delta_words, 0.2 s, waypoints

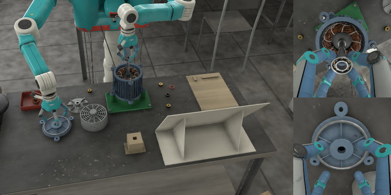R -376 1048 966, 0 100 0, 90 0 44, 67, tips 0 -40 123, 40 0 123, 0 40 123, -40 0 123. L -54 840 1155, 0 100 0, -90 0 -44, 31, tips 0 21 123, 22 0 123, 0 -23 123, -22 0 123. Base. Camera 1118, 2 69 73, 100 -4 0

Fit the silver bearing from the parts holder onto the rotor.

R right 0 open 1t500500500i500500500m500500500r500500500 L down 20 tipaway 0 close 15t500494498i491500497m500508497r509500497
